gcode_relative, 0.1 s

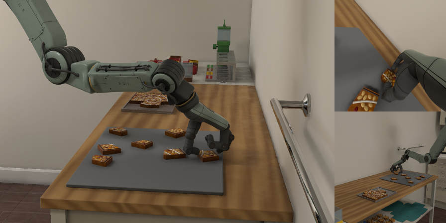R 653 -319 19, 0 0 -100, 99 11 0, 30, tips 22 23 129, 22 90 130, 8 53 89, -13 49 79. Base. Camera 331 -1643 513, 15 95 -26, 99 -15 1

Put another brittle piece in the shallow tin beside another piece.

G91 G1 X0.0 Y0.0 Z0.0 A0.0 B0.0 C0.0 S26.9
M100 (thumb) 0.0 3.1 0.0
M100 (index) 0.7 -3.2 -0.4
